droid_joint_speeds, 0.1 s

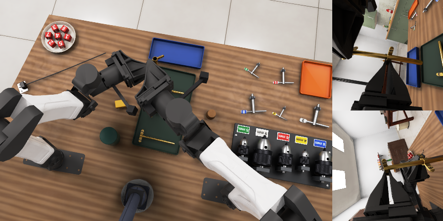R joints 54 -15 138 -26 94 -88, 356 15 250, 64 76 -11, -10 -6 -99, 8. L joints 28 5 152 -66 69 94, 372 16 165, 65 -76 -2, -6 -3 -100, 8. Camera 92 -77 943, 21 4 -98, 19 -98 0

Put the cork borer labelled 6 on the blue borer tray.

[0.04, 0.05, 0.32, -0.46, 0.02, -0.05, 1.00, 0.00, 0.00, 0.00, 0.00, -0.04, 0.00, 1.00]
